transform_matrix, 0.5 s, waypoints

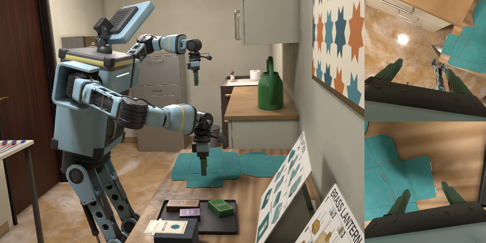R 511 -210 76, 0 5 -100, 9 -99 -5, 80. L 394 472 355, 1 0 -100, 13 -99 1, 110. Base. Camera 724 -1728 612, -19 96 -21, 98 18 -6
right matrix: 0.996 0.087 -0.003 0.511 0.087 -0.995 0.055 -0.210 0.002 -0.055 -0.998 0.076; gripper: 0.080
left matrix: 0.992 0.125 0.013 0.394 0.125 -0.992 -0.004 0.472 0.012 0.006 -1.000 0.355; gripper: 0.110
base: 0.000 0.000 0.000

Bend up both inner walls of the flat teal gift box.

right matrix: 0.996 0.087 -0.003 0.510 0.087 -0.995 0.054 -0.209 0.002 -0.054 -0.999 0.076
left matrix: 0.933 0.360 0.000 0.358 0.360 -0.932 -0.043 0.523 -0.015 0.040 -0.999 0.297
